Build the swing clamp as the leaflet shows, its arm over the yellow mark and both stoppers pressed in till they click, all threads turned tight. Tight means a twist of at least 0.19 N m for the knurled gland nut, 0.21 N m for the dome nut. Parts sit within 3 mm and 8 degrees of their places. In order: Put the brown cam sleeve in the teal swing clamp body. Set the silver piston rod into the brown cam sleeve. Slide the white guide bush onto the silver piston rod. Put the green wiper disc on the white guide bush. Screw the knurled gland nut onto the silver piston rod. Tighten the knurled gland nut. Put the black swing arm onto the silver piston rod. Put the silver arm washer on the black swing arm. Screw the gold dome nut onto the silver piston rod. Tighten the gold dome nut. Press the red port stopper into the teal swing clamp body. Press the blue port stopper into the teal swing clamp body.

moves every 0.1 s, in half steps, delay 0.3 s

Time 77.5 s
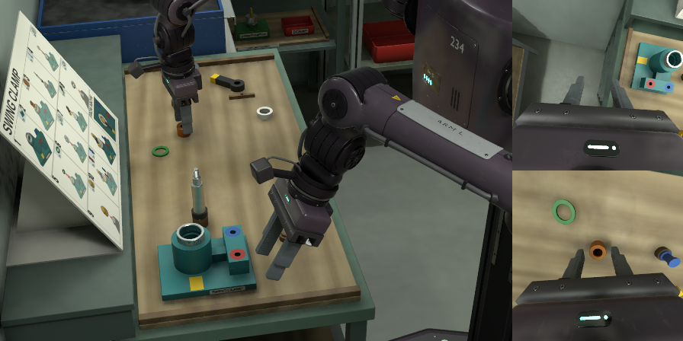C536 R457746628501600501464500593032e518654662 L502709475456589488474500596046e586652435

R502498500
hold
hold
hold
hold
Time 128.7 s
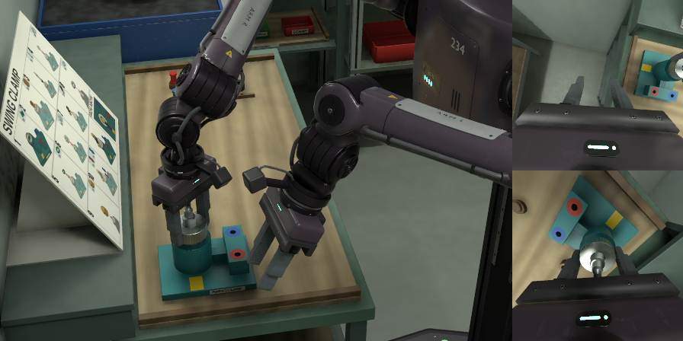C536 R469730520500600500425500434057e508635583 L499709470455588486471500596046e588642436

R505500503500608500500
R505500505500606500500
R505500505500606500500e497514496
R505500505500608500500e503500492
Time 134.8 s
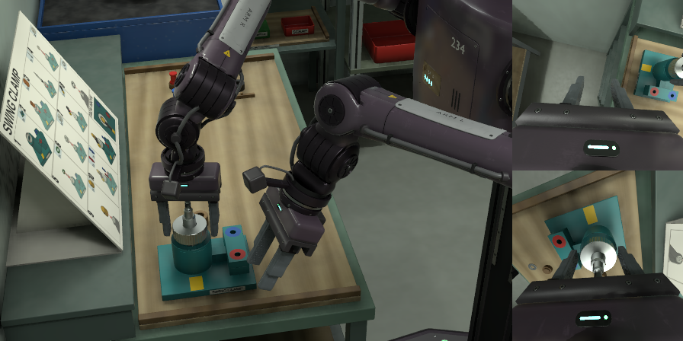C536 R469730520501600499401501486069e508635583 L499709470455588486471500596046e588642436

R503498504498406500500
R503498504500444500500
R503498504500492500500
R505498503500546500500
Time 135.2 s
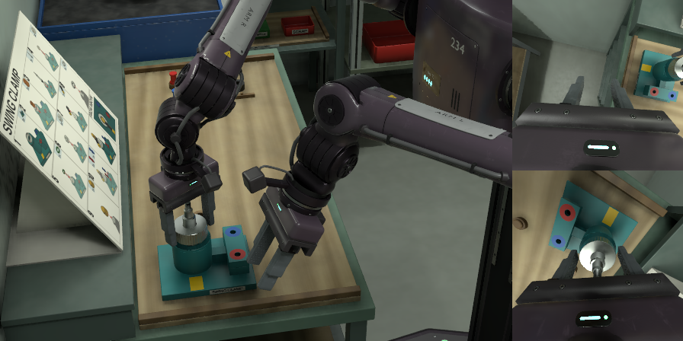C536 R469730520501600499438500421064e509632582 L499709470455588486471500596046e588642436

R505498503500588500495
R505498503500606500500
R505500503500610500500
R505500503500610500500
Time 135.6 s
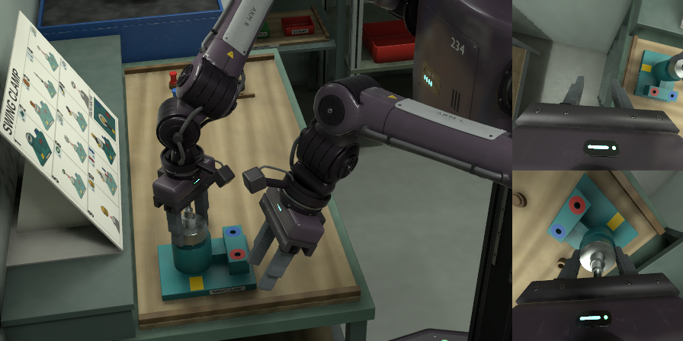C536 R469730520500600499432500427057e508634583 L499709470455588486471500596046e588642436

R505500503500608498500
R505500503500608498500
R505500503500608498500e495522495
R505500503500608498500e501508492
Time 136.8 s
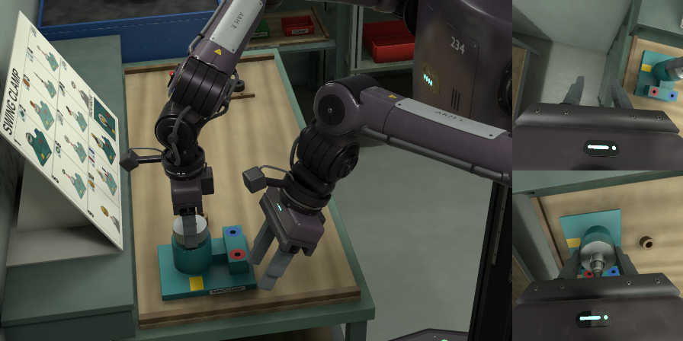C536 R469730520500600500498500600057e505642584 L499709470455588486471500596046e589642436

R505500503500608498500e501508492
R505500503500608498500e503504492
R505500503500608500500e503502490
R505500503500608498500e501506492
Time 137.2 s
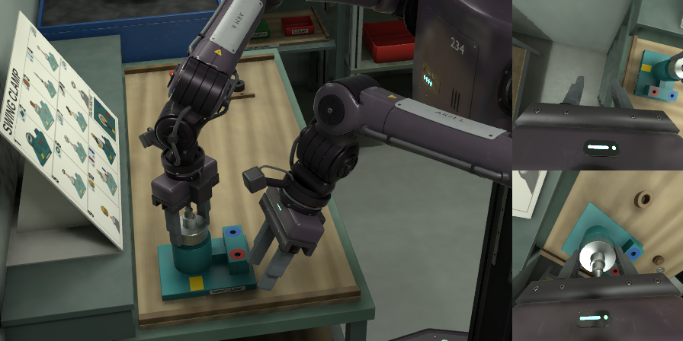C536 R469730520500600500578500562057e505642584 L499709470455588486471500596046e589642436

R505500503500608498500e501508492
R505500503500608498500e501508492
R505500503500606498500e501506492
R505500503500608498500e501506492
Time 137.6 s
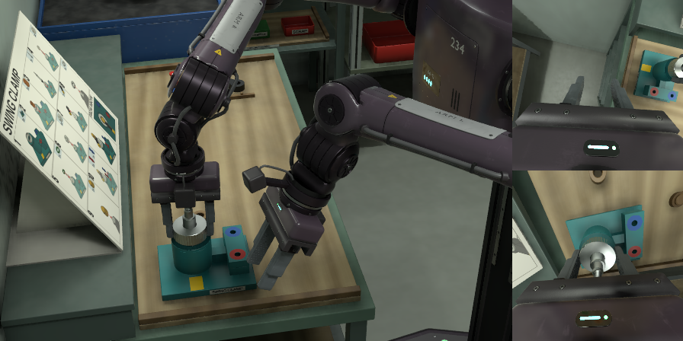C536 R469730520500600500600500495057e505642584 L499709470455588486471500596046e589642436

R505500503500608498512
R505500503500608498500
R505500503500600498500
R505500503500562498500
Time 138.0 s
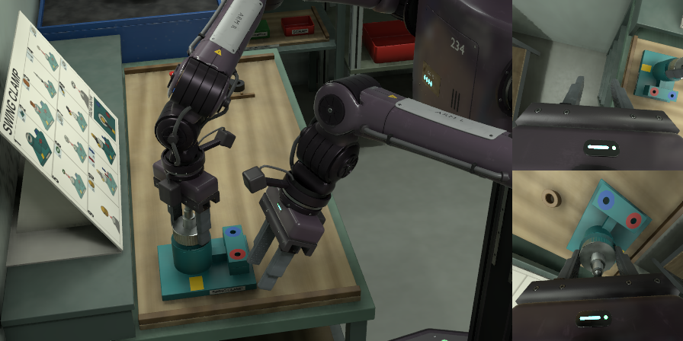C536 R469730520500600500564500423057e505642584 L499709470455588486471500596046e589642436

hold
hold
hold
hold
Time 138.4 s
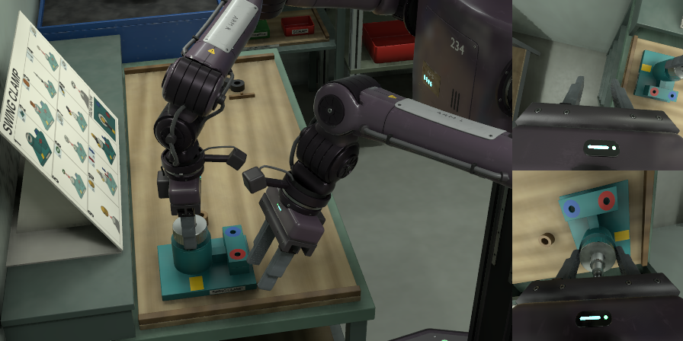C536 R469731520500600500502500400068e503647585 L499709470455588486471500596046e589642436

hold
R501498504498456500500e505488491
R503498504498410500500
R503498504500394502500
R503498504500392500500
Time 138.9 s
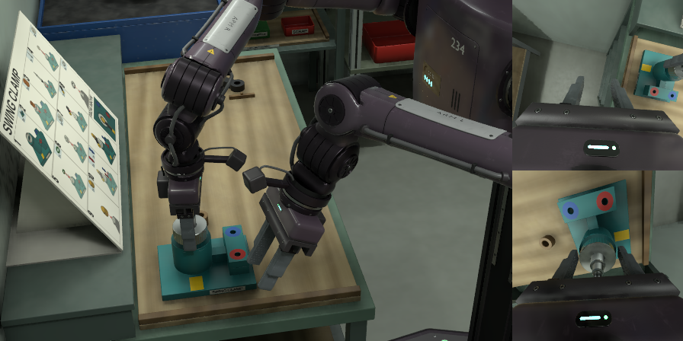C536 R469731520501600500506500400069e503646585 L499709470455588486471500596046e588642436

R503498504500392500500e512478486
R501498504498394500500
R501498504498394500500
R503498504498392500500
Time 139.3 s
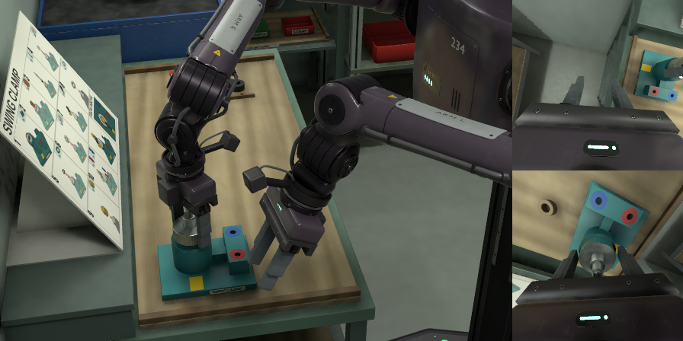C536 R469731520501600500569499428069e505642584 L499709470455588486471500596046e588642436

R502498502500392502500
R500498502500394502500e505500489
R503498504500394500500e497510496
R501500504498392500500e498508498
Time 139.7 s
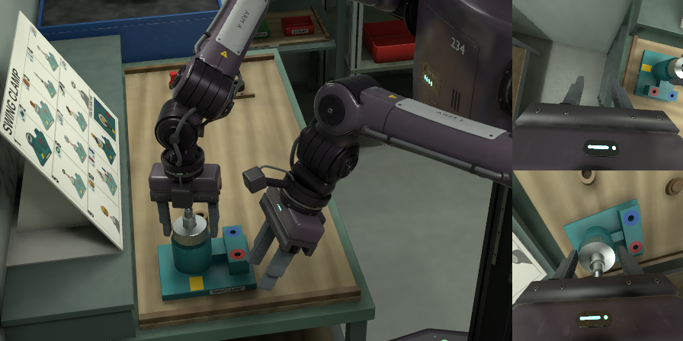C536 R469731520501600500599499512069e508635582 L499709470455588486471500596046e588642436

R501500504498392500500e501504496
R503498504500394500500e501506494
R502496502500394500500e501504494
R502498502498392500500e501502494
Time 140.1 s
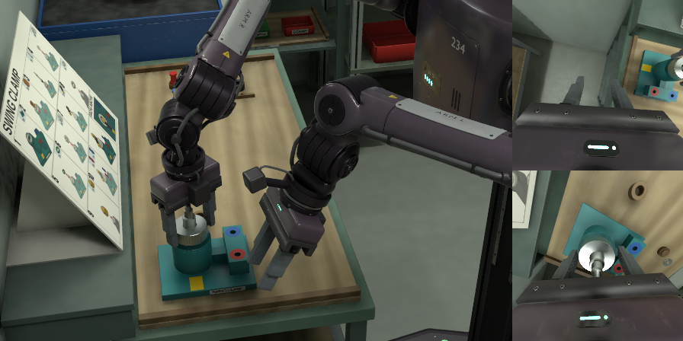C536 R469731520500600500567500574069e507636583 L499709470455588486471500596046e588642436

R503500504498392500500e501502496
R503498504500394500500e500508498
R501498504500394502500e501506492
R501500504498392500500e501502494
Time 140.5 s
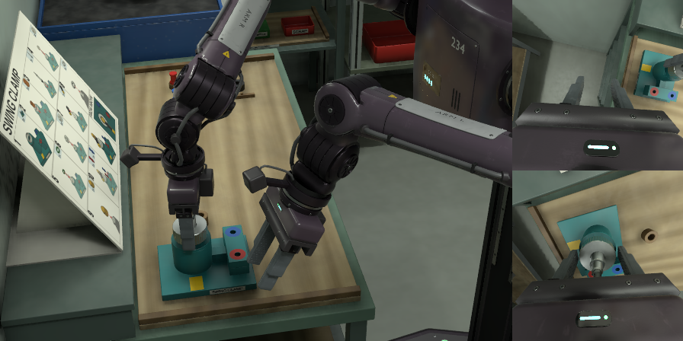C536 R469731520501600500481500598069e507636583 L499709470455588486471500596046e588642436

R503498504498392500500e499504496
R503498504500394500500e501506494
R503498504500394500500e501506492
R502498502498392500500e501504494
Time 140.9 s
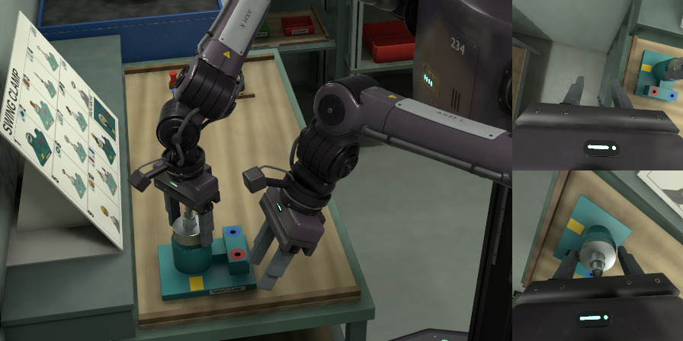C536 R469731520500600500421501561069e507635583 L499709470455588486471500596046e588642436

R502498502498394500500e499506496
R503498504500392500484
R501498504500392500500
R503498504500400500500
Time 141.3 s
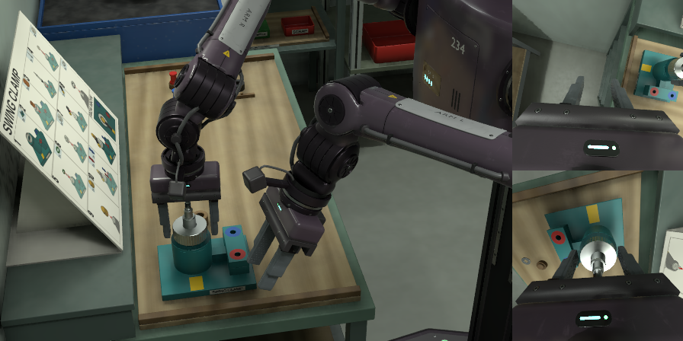C536 R469730520500600499404500474069e507636583 L499709470455588486471500596046e588642436

R502498502498442500500e505498491
R503500504498492500500
R503500506500546500500
R503500506500588500500
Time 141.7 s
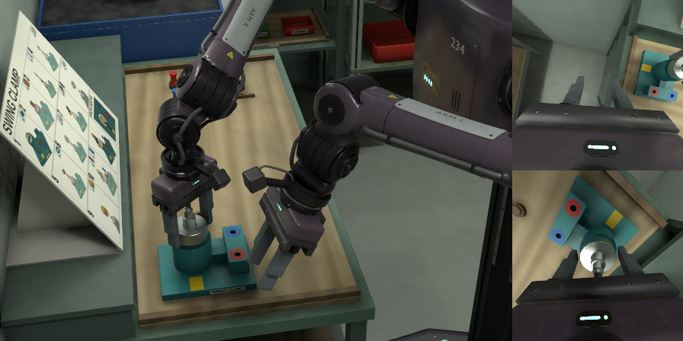C536 R469730520501600500448500415059e510632581 L499709470455588486471500596046e589642436

R503500506500606500494
R503500506500610500500
R503500506500608500500
R503500506500608498500
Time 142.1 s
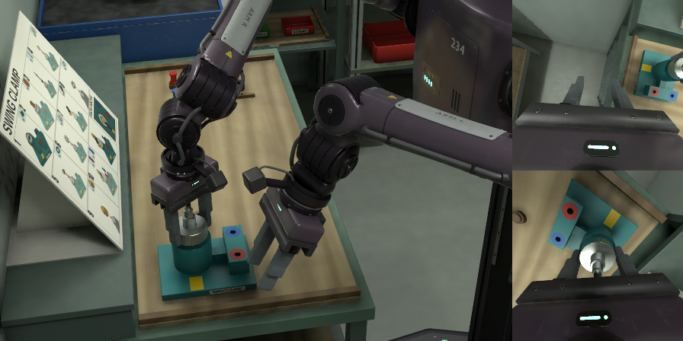C536 R469730520500600499424500435058e508634583 L499709470455588486471500596046e588642436

R503500506500608498500
R505500505500608498500e497518490
R505500505502608498500e503508490
R505502505502608498500e503508490
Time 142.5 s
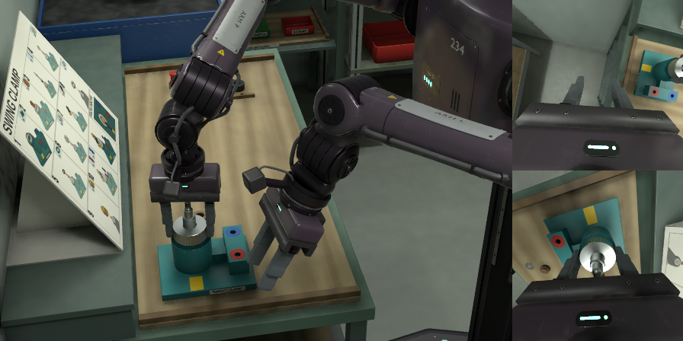C536 R469730520500600499403500522058e505642585 L499709470455588486471500596046e588642436

R505500505500608498500e501506492
R507502505500610498500e503502490
R507502505500608498500
R507502505500608498500e499514492
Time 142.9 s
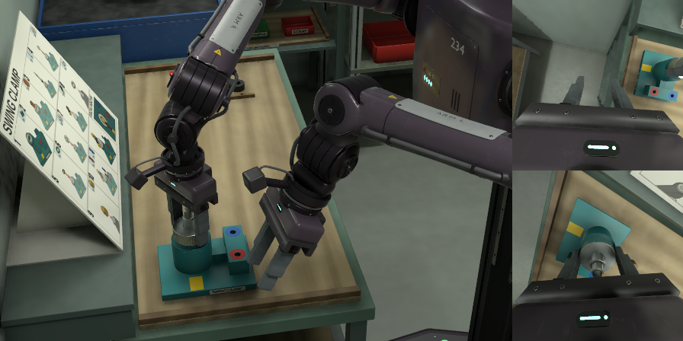C536 R469730520500600500450500587058e504642585 L499709470455588486471500596046e588642436

R507502505500608498500e503502492
R506502503500606498500e503502492
R506502503500608498500e501508492
R506502503500608498500e501506494
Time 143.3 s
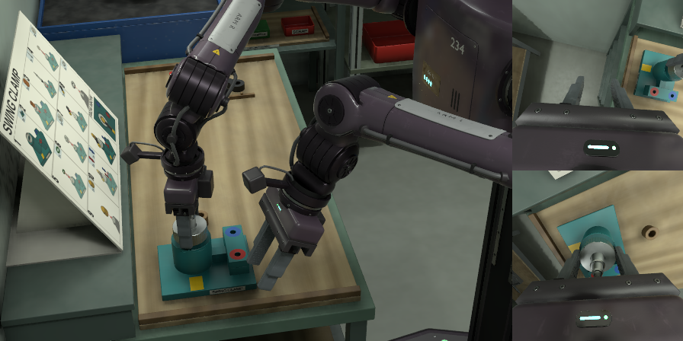C536 R469730520500600500530500595058e504642585 L499709470455588486471500596046e588642436

R506502503500608498500e503502490
R505502503500608498500
R504502501500608498500e501510490
R504502501500608498500e504502487
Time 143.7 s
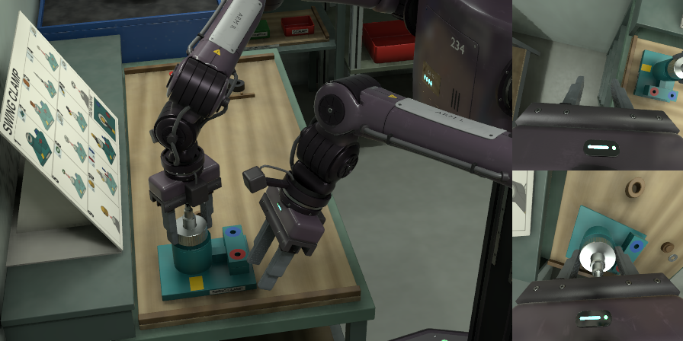C536 R469730521500600500590500543058e505642585 L499709470455588486471500596046e589642436

R504502501500608498500e504500487
R504502501500606498500e501506492
R502502502500606498500e501508492
R502502502500608498511
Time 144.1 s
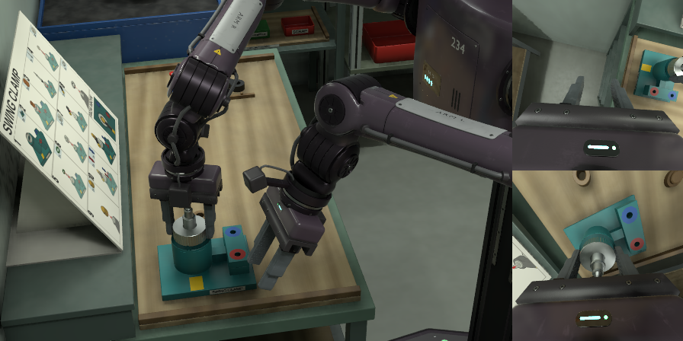C536 R469731521500600500593500463058e505642584 L499709471455588486471500596046e588642436

R502502502500608498500
R503502504500600498500e495522497
R503502504500562500500
R503502504500520500500
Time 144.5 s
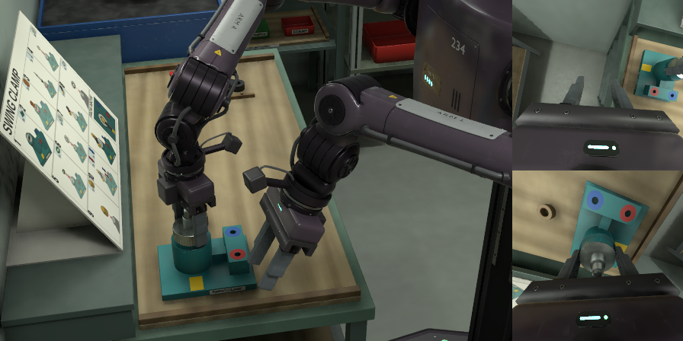C536 R469731520500600500545500411058e504643584 L499709470455588486471500596046e588642436

hold
hold
hold
hold
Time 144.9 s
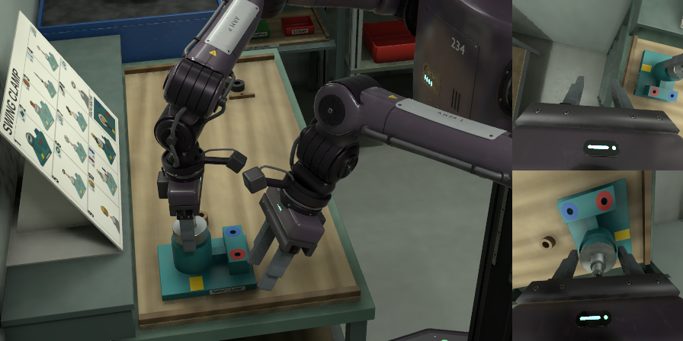C536 R469731520501600500499500400069e503646585 L499709470455588486471500596046e588642436

R502498502498458500500
R503498504498414500500
R501498504500400500500
R503498504500400500500
R503498504500400500500e512476488
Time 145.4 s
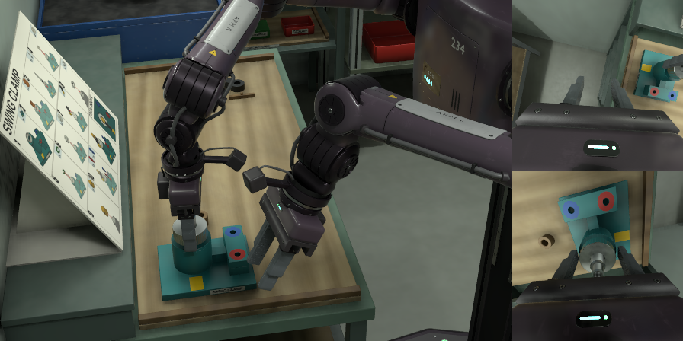C536 R469731520501600499521499402069e504644585 L499709470455588486471500596046e588642436

R501498504498400500500
R501498504498400500500
R503500504500398500500
R502498502500398502500
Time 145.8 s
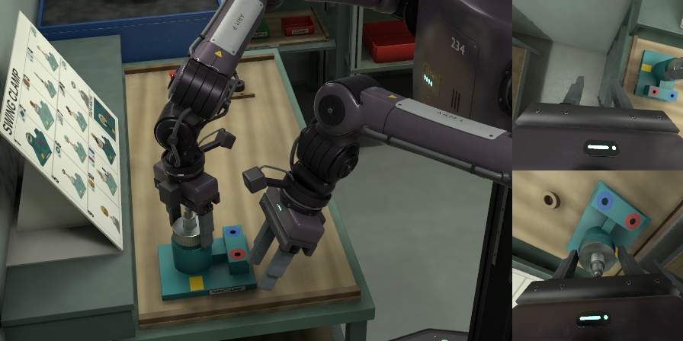C536 R469731520501600500583499445069e506639584 L499709470455588486471500596046e588642436

R502498502498400502500e503498494
R503498504498400500500e498508498
R501498504500400500500e499508496
R501498504500400500500
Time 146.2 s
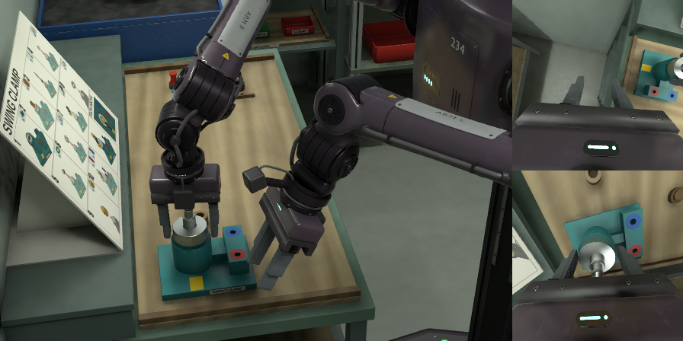C536 R469731520500600500598500519069e507636582 L499709470455588486471500596046e588642436

R503500504500400500500e501504494
R502498502498398500500e498508498
R503498504498400500500e496510501
R501498504500400500500e501506494
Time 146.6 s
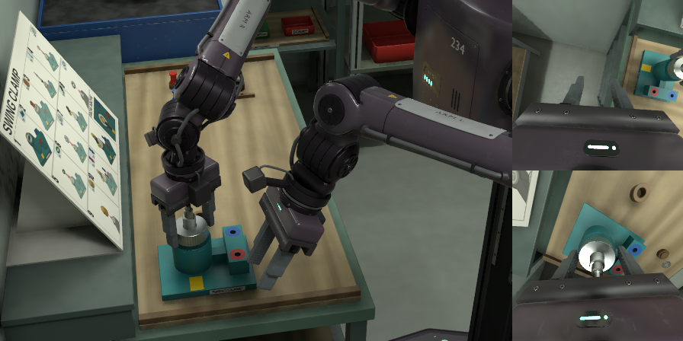C536 R469731520500600500565500576069e508635582 L499709470455588486471500596046e588642436

R501500504500398500500e501506494
R502498502498398500500e501504494
R503498504498400500500e499504496
R503498504500400502500e501504494
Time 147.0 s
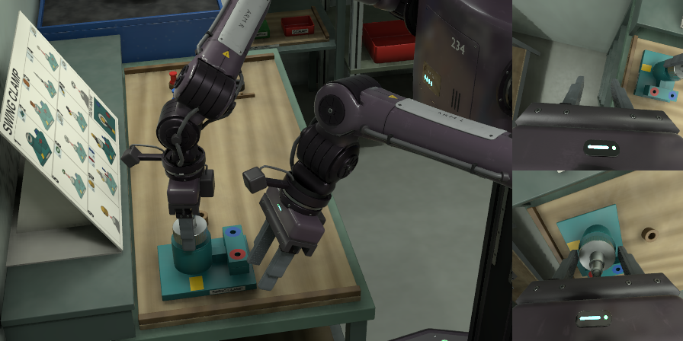C536 R469731520500600500484500599069e507636583 L499709470455588486471500596046e588642436

R503500504500400500500e501506494
R502500502500400500500e501506494
R500498502498400500500e501504494
R503498504498398500500e501502494
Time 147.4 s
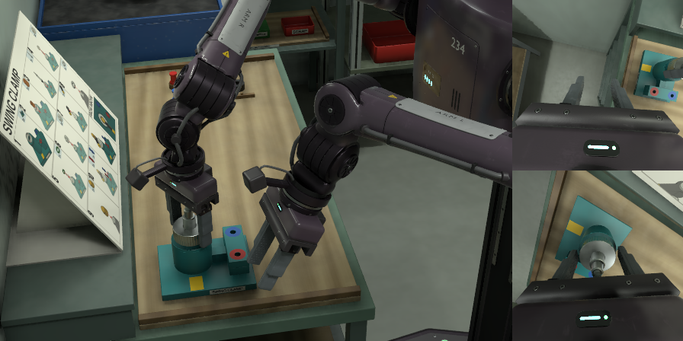C536 R469731520500600500419500559069e507636583 L499709470455588486471500596046e588642436

R503498504500400500500e503502494
R503498504500400500500e501506492
R503498504500398500484e499508494
R501498504498400500500
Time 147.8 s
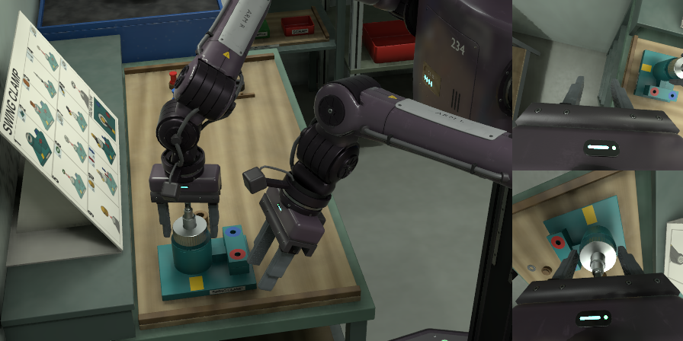C536 R469731520500600500401500486069e507635583 L499709470455588486471500596046e588642436

R500500502498406500500
R503498504500444500500
R505498503500492500500
R505500503500546500500
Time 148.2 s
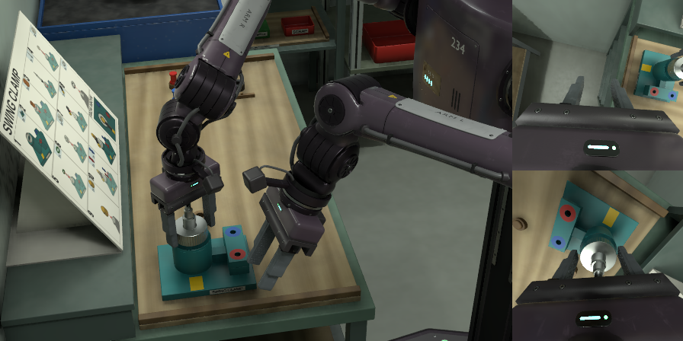C536 R469731520501600499438500421061e508634582 L499709470455588486471500596046e588642436

R505500503502586500494
R505500503500604498500
R505500503500608498500
R505500503500606498500
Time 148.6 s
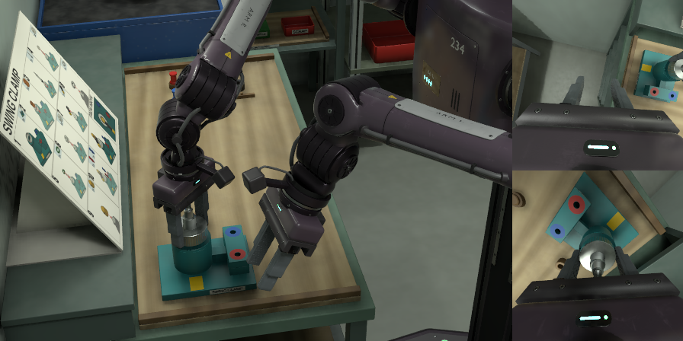C536 R469731520500600499432500427058e507635583 L499709470455588486471500596046e588642436

R505500503500606498500
R505500503500606498500
R505500503500606498500e499514492
R505500503500604498500e503504490
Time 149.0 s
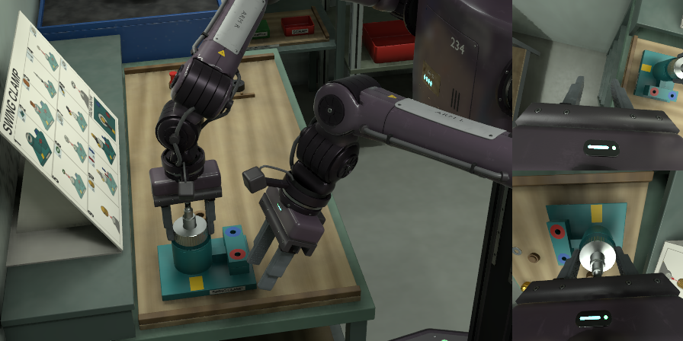C536 R469731520500600499400500498058e505641585 L499709470455588486471500596046e589642436

R505500503500604498500e503502490
R503500504500606498500e501508492
R503500504500606498500e501510492
R503500504500606498500e503504492
